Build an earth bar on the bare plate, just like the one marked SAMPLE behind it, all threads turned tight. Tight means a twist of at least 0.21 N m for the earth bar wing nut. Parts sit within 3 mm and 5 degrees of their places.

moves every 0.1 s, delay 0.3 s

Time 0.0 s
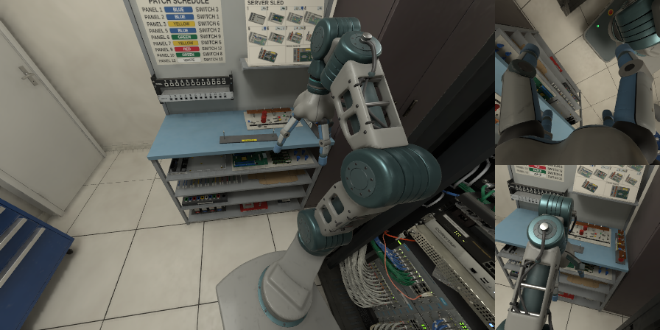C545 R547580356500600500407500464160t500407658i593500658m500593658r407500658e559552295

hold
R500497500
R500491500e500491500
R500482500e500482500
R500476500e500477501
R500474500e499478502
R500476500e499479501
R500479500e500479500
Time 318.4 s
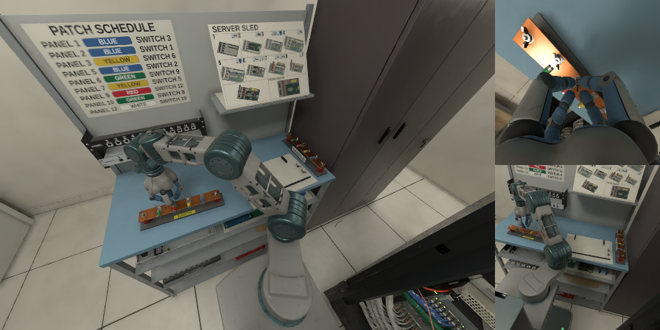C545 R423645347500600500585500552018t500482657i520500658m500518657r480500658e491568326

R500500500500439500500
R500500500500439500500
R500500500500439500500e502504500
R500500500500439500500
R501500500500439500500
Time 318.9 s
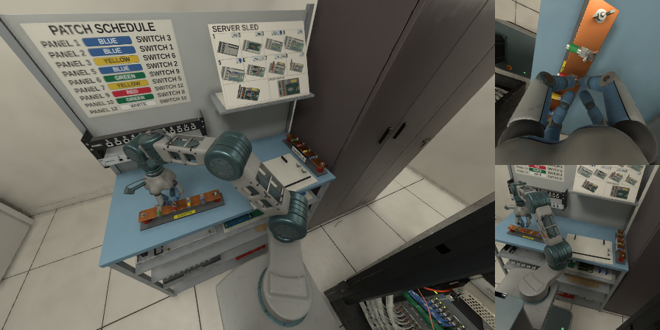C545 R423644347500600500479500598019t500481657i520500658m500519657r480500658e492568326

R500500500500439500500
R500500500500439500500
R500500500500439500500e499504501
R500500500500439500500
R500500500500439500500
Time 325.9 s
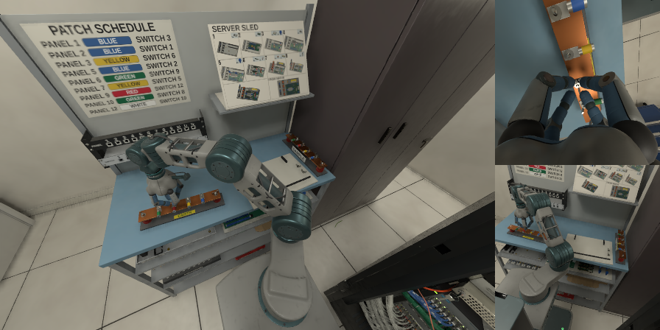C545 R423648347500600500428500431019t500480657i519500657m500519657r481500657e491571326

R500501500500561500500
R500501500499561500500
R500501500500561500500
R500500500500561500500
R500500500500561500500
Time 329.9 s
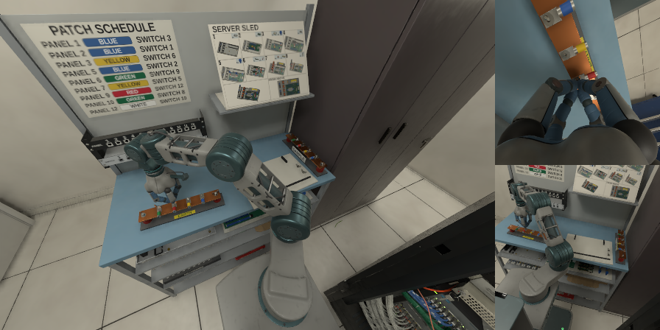C545 R423645347500600499434500425002t500490659i511500659m500511658r489500659e492570326

R501501500500444500500i492500496
R500506501500464500500t500505497
R500509500500486500500i493500496m500494497
R500510500r506500497
R500509500500504501500
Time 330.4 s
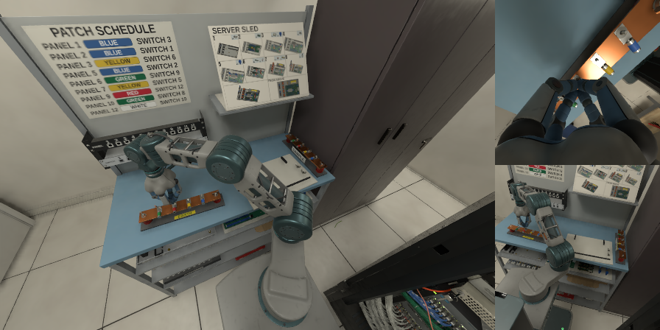C545 R423646347500600500536500407002t500490659i511500659m500511658r489500658e492572326

R500506500500524501500t500507496i489500494m500491495r509500495
R500506500500545500500t500512493i481500489m500484490r517500490e499504500
R500506500499556499500t500517490i475500485m500478486r523500486
R500505500499558499500t500516491
R500505500500558499500t500516491m500479487
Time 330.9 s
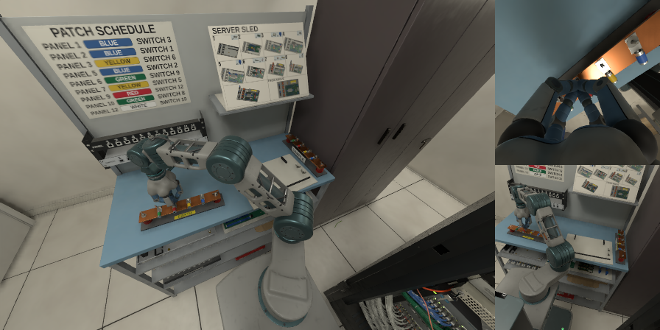C545 R423649347499600500535501406001t500491658i511500658m500510658r490500658e491572326

R500505500500558499500
R500505500500558500500t500516491e500504500
R500505500500558500500i475500485e499503500
R500505500499558500500t500517491e498501502
R500505500499558500500e500500501
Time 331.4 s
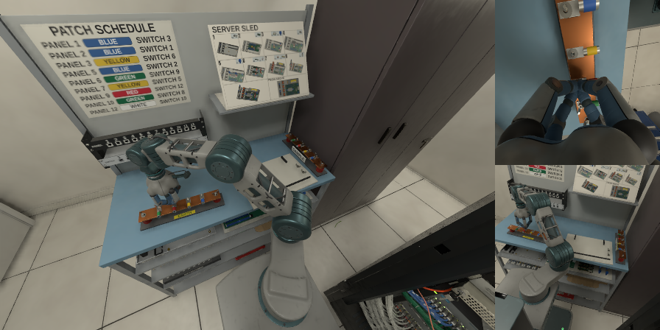C545 R423648347500600500430500429000t500492657i510500658m500509657r491500657e492572326

R500505500499558500500e500500501
R500505500500558499500t500517491e497502500
R500505501500558499500r523500487
R500505501500559500500
R500506501499559500500
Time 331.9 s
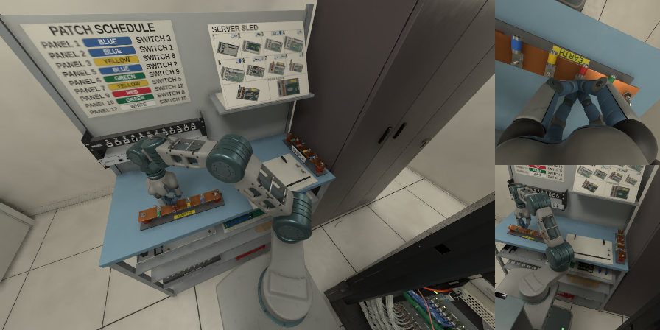C545 R423648347499600500401499514000t500492658i510500658m500509657r491500657e492571326

R500506500499555500500r523500486
R500506500500535500500
R500506500500515499500
hold
hold
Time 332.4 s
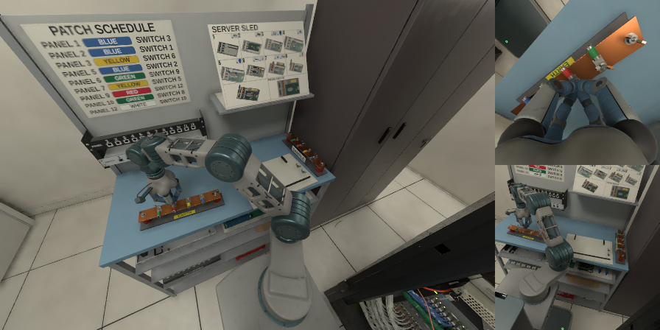C545 R423648347500600500461500592000t500493658i510500659m500509657r491500658e491570326

R501501500500499500500r523500486
R501495500500497500500t500511493i481500489m500485491r516500490
R500487500t500500497i495500495m500497497r503500496
R502481501t500492499i504500498m500506500r494500499
R517483506i505500498m500506500r494500499
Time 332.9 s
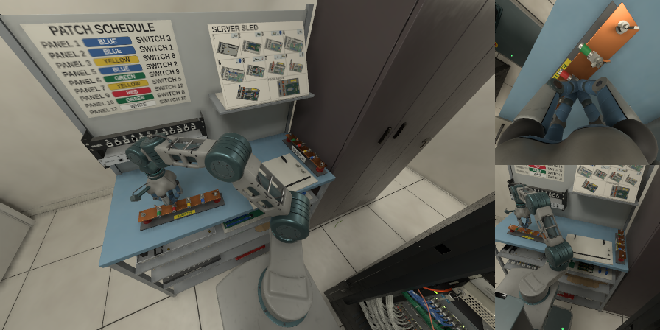C545 R423647347500600500470499596000t500493658i510500659m500509657r491500658e492570326

R534490513t500494500i504500499e530492501
R552495519i503500500
R563498523499501500500
R567500524499502499500
R567500524500503499500
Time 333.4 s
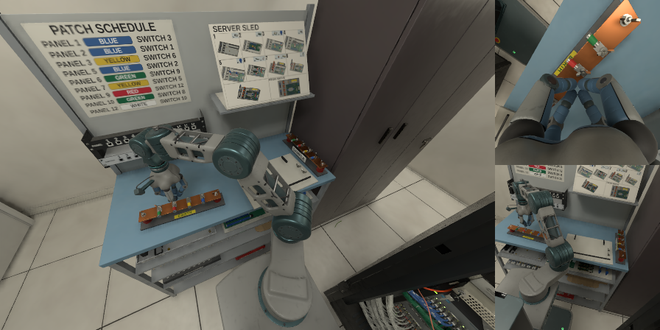C545 R431641349500600501469499595011t500485657i515500657m500515657r485500657e499566326

R566500524500503500500
R567500524500503500500
R568500525500504499500
R567500525500505499500
R567500524499505499500
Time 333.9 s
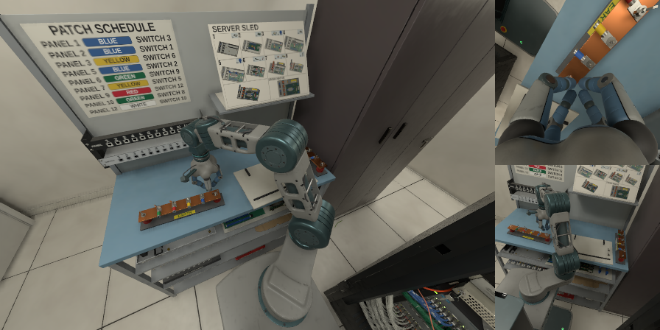C545 R465640362499600500473499596013t500483657i516500657m500516657r484500657e525559324

R567500524499505499500e531499494
R567500525500505499500e528502496
R567500524500506499500
R566500524500506500500
R566500525500505500500
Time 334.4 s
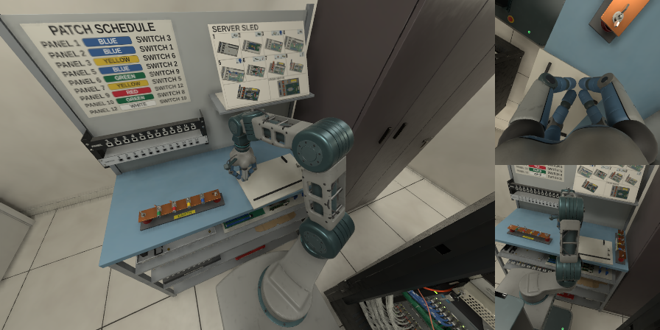C545 R505640376500600500482500598013t500483657i516500657m500516657r484500657e547557320

R567500525501504499500
R567500524501504499500
R567500524500503499500
R567500525500503500500e522512516
R566500525e523514518
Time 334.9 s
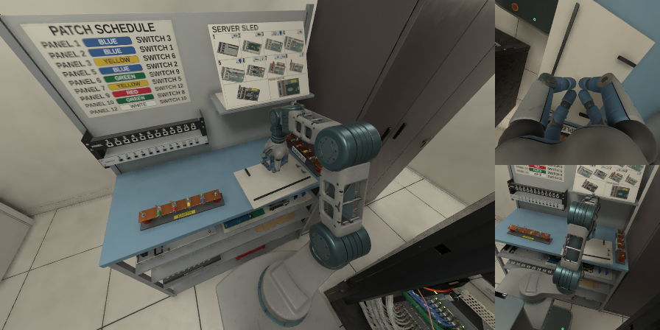C545 R537640388500600500490500599013t500483657i516500657m500516657r484500657e557557321

R563502523501502499500e522516519
R546509517e516513516
R526515510
R510511505
R502505501
